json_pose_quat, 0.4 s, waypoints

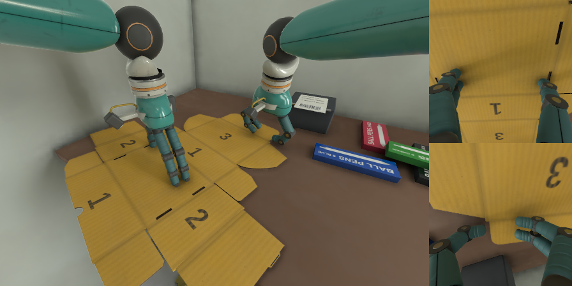R 636 -17 791, 25 0 -97, 52 84 13, 44, tips 0 -31 130, 12 30 131, -12 30 131. L 479 199 796, 1 -1 -100, 66 75 0, 126, tips 0 76 145, 12 -75 146, -12 -74 147. Base. Head 13 34. Camera 193 19 1049, 81 19 -56, 23 -97 0
{"right": {"position": [0.636, -0.017, 0.791], "rotation": [0.122, 0.280, 0.952, 0.035], "gripper": 0.044, "thumb": [0.000, -0.031, 0.130], "index": [0.012, 0.030, 0.131], "middle": [-0.012, 0.030, 0.131]}, "left": {"position": [0.479, 0.199, 0.796], "rotation": [0.007, 0.350, 0.937, -0.005], "gripper": 0.126, "thumb": [0.000, 0.076, 0.145], "index": [0.012, -0.075, 0.146], "middle": [-0.012, -0.074, 0.147]}, "base": [0.000, 0.000, 0.000], "head": [0.228, 0.592]}

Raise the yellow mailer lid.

{"right": {"position": [0.637, -0.017, 0.785], "thumb": [0.000, -0.030, 0.129]}, "left": {"position": [0.473, 0.203, 0.779], "rotation": [-0.002, 0.355, 0.935, -0.001], "gripper": 0.119, "thumb": [0.000, 0.059, 0.150], "index": [0.012, -0.059, 0.151], "middle": [-0.012, -0.064, 0.150]}}
